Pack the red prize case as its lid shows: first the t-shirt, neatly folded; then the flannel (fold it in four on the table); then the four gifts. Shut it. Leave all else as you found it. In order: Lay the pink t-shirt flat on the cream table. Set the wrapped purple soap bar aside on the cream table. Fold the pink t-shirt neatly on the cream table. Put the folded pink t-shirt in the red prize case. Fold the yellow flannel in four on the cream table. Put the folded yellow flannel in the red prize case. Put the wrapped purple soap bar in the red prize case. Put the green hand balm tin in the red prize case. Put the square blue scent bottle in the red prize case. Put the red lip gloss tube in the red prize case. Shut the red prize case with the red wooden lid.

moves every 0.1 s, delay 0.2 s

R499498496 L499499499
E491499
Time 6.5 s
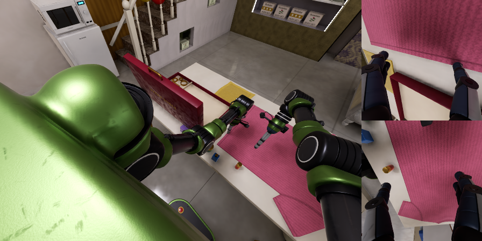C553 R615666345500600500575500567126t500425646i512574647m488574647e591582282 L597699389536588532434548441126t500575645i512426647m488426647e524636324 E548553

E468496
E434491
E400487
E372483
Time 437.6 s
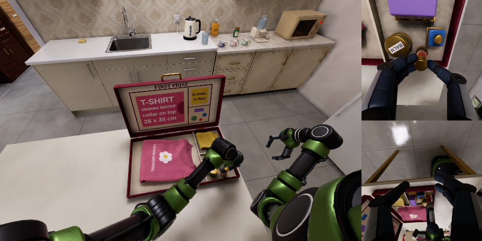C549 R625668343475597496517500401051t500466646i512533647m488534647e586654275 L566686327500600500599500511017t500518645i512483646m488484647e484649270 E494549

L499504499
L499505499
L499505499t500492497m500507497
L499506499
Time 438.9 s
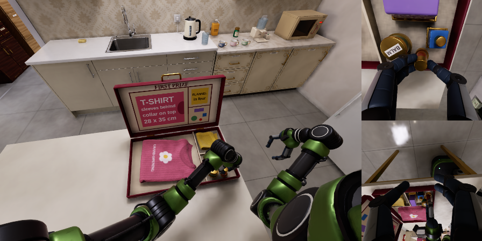C549 R625668343475597496517500401051t500466646i512533647m488534647e586654275 L566690327500600500599500511017t500518645i512483647m488485647e484650269 E494549

L499504499
L499504499
L500504499
L500503499
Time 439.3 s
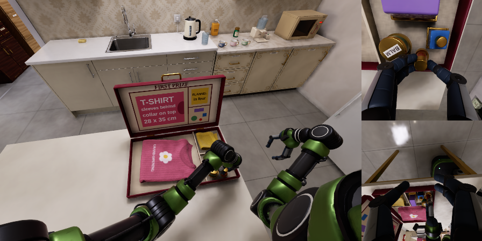C549 R625668343475597496517500401051t500466646i512533647m488534647e586654275 L566691327500600500599500511017t500518645i512483647m488485647e484650269 E494549

L500502499
hold
L499500499
hold
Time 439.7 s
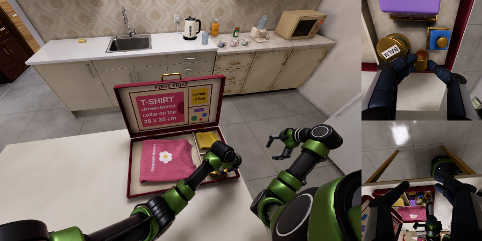C549 R625668343475597496517500401051t500466646i512533647m488534647e586654275 L566693327500600500599500511017t500518645i512483647m488485647e484650269 E494549

hold
Lt500496499i500504499m500503499
Lt500499500i500501500m500501500
Lt500502500i500498500m500499500
Lt500503500i500497500m500497500
Lt500504500i500496500m500496500
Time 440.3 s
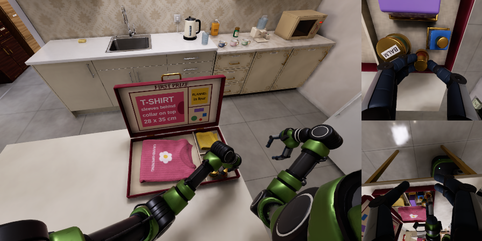C549 R625668343475597496517500401051t500466646i512533647m488534647e586654275 L566693327500600500599500511019t500519645i512482647m488484647e484650269 E494549

Lt500507500i500493500m500490500
Lm500492500
Lt500504500
hold
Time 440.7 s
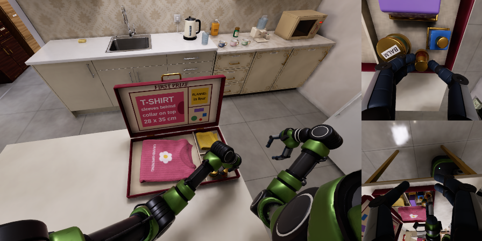C549 R625668343475597496517500401051t500466646i512533647m488534647e586654275 L566693327500600500599500511030t500524645i512477647m488478647e484650269 E494549

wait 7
L499497499
L499495499
L499490499
L499485499
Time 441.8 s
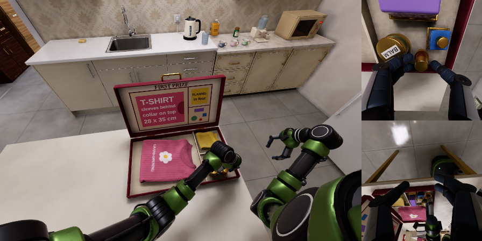C549 R625668343475597496517500401051t500466646i512533647m488534647e586654275 L566692327500600500599500511035t500527645i512474647m488474647e484650269 E494549

L499479499
L498474499
L495468500
L490465501
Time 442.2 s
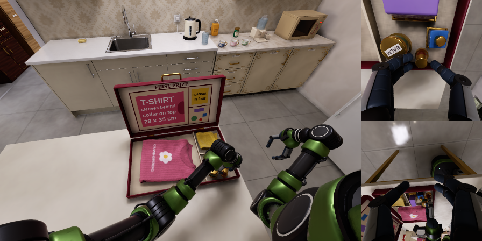C549 R625668343475597496517500401051t500466646i512533647m488534647e586654275 L566689327500600500599500511035t500527645i512474647m488474647e484649269 E494549

L478466503500499500500
L466469504500498500500
L453473506500496500500
L445476507500494500500
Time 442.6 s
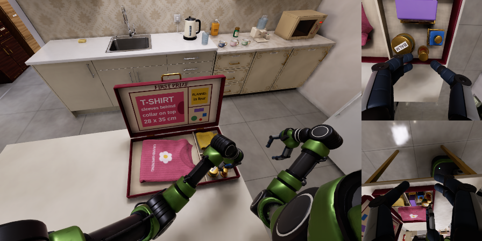C549 R625668343475597496517500401051t500466646i512533647m488534647e586654275 L564680328500600500599500511035t500527645i512474647m488474647e484649270 E494549

L438479507500491500500
L435482507500490501500
L433485507500488501500
L432488507500487501500
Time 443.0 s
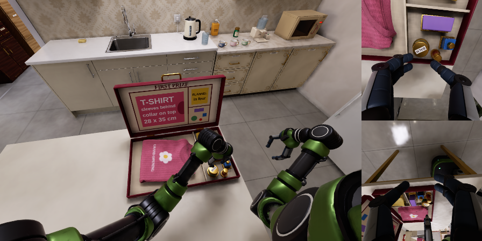C549 R625668343475597496517500401051t500466646i512533647m488534647e586654275 L546671330501600500598499518036t500527645i512474647m488474647e475653268 E494549

L431490508500486500500
L430491507500485500500
L430492507500484501500
L430493506500484501500
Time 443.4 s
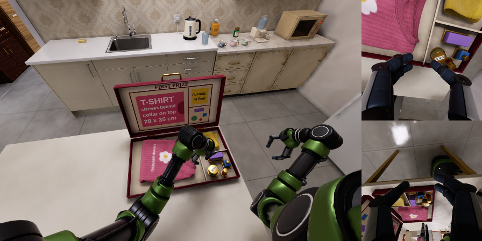C549 R625668343475597496517500401051t500466646i512533647m488534647e586654275 L529668332501600500596499529036t500527645i512474647m488474647e468656266 E494549

L430494506500483501500
L430495505500483501500
L430495504500482501500
L430495503500482500500
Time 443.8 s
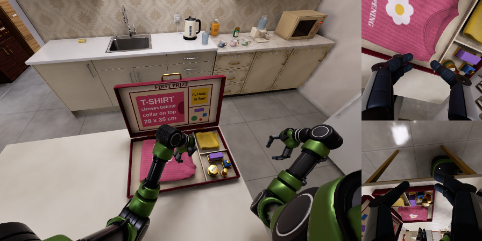C549 R625668343475597496517500401051t500466646i512533647m488534647e586654275 L505666335501600500588499547036t500527645i512474647m488474647e459659261 E494549

L430496503500482500500
L430496502500482500500
L430497501500482501500
L430496500500481501500
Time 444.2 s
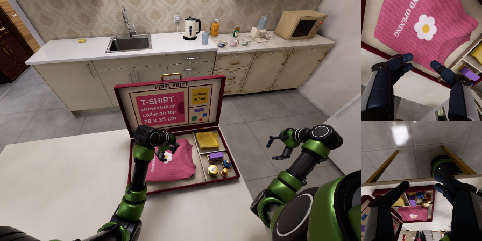C549 R625668343475597496517500401051t500466646i512533647m488534647e586654276 L487664336501600500579499561036t500527645i512474647m488474647e454660258 E494549

L430497498500481501500
L430497497500482501500
L432498496500483501500
L433498495500483501500
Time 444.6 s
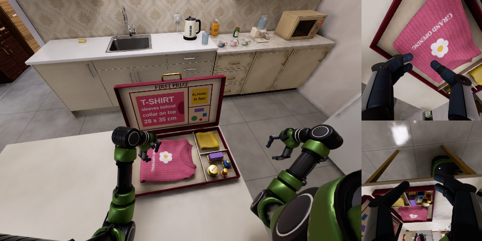C549 R625668343475597496517500401051t500466646i512533647m488534647e586654276 L466664337501600500566499575036t500527645i512474647m488474647e450661255 E494549

L435498495500484501500
L437498495500485500500
L440499495500486500500
L443499495500487500500
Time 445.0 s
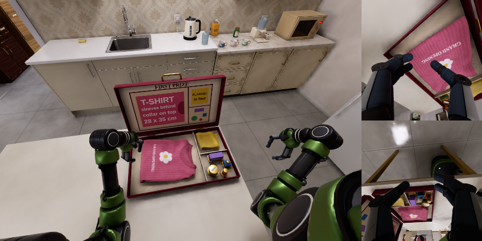C549 R625668343475597496517500401051t500466646i512533647m488534647e587654276 L446663336501600500552499586036t500527645i512474647m488474647e447661254 E494549

L445499495500488501500
L447499495500489501500
L449498495500490501500
L452499495500491501500
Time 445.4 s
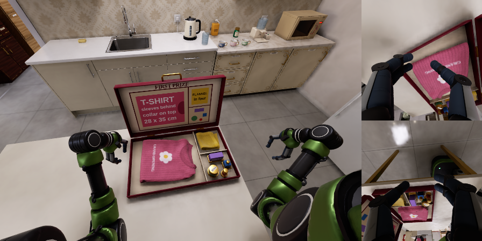C549 R625668343475597496517500401051t500466646i512533647m488534647e587654276 L429663335501600500539499592036t500527645i512474647m488474647e443661254 E494549

L454499495500492501500
L456499495500493501500
L459499495500493500500
L461499495500494500500
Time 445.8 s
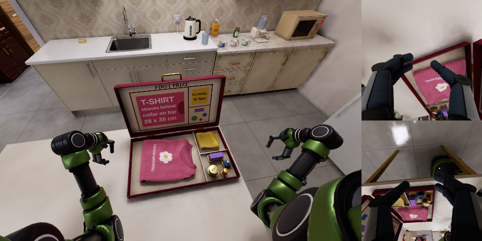C549 R625668343475597496517500401051t500466646i512533647m488534647e587654276 L414663334501600500530500595036t500527645i512474647m488474647e440660256 E494549

L464499495500495500500
L466499495500495500500
L469500495
L471500495500497501500
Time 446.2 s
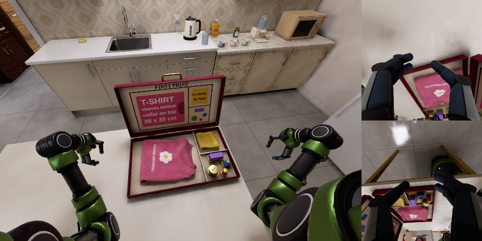C549 R625668343475597496517500401051t500466646i512533647m488534647e587654276 L401662333501600500523500597036t500527645i512474647m488474647e435659259 E494549

L473500496
L476499496
L478499496
L481499496500500500500
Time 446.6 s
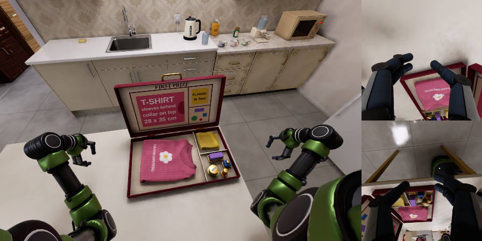C549 R625668343475597496517500401051t500466646i512533647m488534647e587654276 L393662331500600500520500598036t500527645i512474647m488474647e432658260 E494549

L483499497
L486500497
L490500498
L493500498
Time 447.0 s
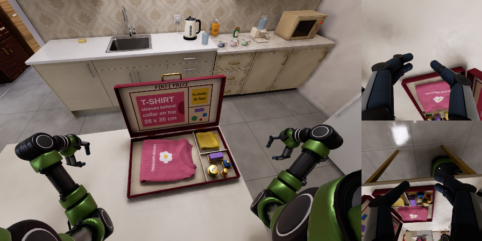C549 R625668343475597496517500401051t500466646i512533647m488534647e587654276 L387662331500600500520500598036t500527645i512474647m488474647e429657261 E494549

hold
hold
hold
hold
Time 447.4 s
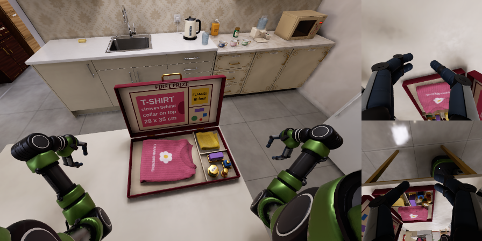C549 R625668343475597496517500401051t500466646i512533647m488534647e587654276 L384662330500600500520500598036t500527645i512474647m488474647e428657261 E494549

R500498499 L500497499
R500492499e500493500 L500492499e500493501
R500484499e500484500 L500484499e500484501
R500474499e500476500 L500475499e499475501
R500466498e501471501 L500467499e498470502
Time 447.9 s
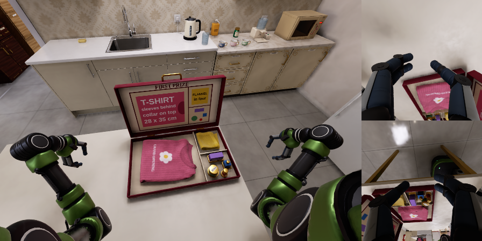C549 R625668343475597496517500401051t500466646i512533647m488534647e587654276 L384662330500600500520500598036t500527645i512474647m488474647e428657261 E494549

R500464498e501469502 L500465499e498469503
R500465499e501469502 L499465499e498469503
R499468499e501470501 L499468499e499469502
R499470499e500470500 L499470499e500470500
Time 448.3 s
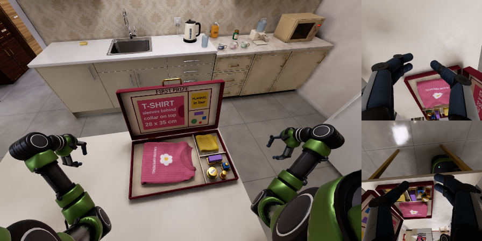C549 R625667343475597496517500401051t500466646i512533647m488534647e587655276 L384661330500600500520500598036t500527645i512474647m488474647e428658262 E494549

R499469499e500470500 L500470499e500470500
R500470499e500470500 L500470499e500470500
R500470499e500470500 L500470499e500470500
R500474499e499471499 L500474499e502471499
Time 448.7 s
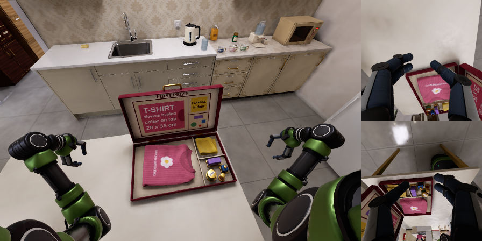C549 R625666343475597496517500401051t500466646i512533647m488534647e587655276 L384661330500600500520500598036t500527645i512474647m488474647e427658262 E494549

R500481499e498476498 L500481499e502476498
hold
hold
hold
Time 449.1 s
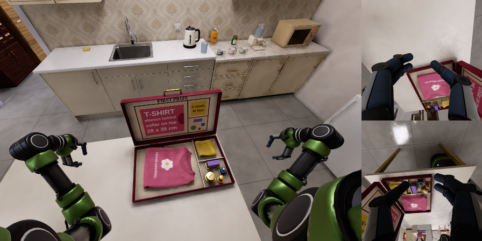C549 R625668343475597496517500401051t500466646i512533647m488534647e587654276 L384662330500600500520500598036t500527645i512474647m488474647e428657261 E494549

hold
hold
B499502500
B498509500
B495520500
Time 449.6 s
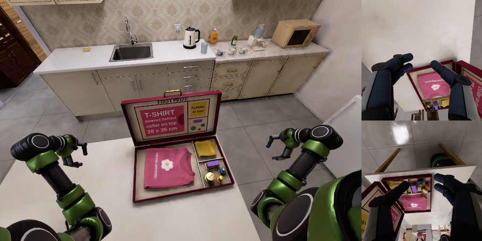C549 R625668343475597496517500401051t500466646i512533647m488534647e587654275 L384662330500600500520500598036t500527645i512474647m488474647e428657261 E494549

B492531500
B489541500
B487550500
B485557500
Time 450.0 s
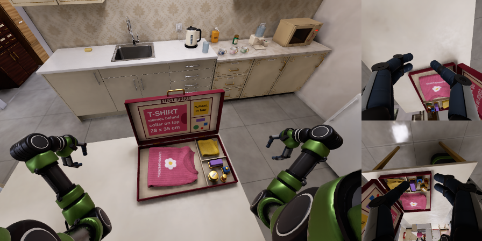C549 R624669343474597495517500401051t500466646i512533647m488534647e586654275 L383662330500600500520500598036t500527645i512474647m488474647e428657261 E494549

B483562500
B482566500
B482569500
B482569500
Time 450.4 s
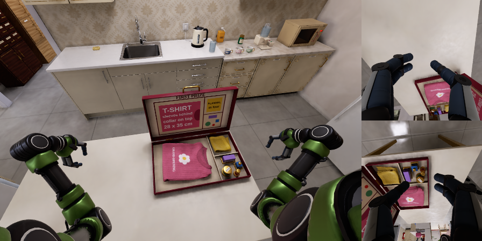C549 R625668343475597496517500401051t500466646i512533647m488534647e590654276 L384662330500600500520500598036t500527645i512474647m488474647e431657262 E494549

B482568500
L499500499 B483565500
B484561500
B486554500
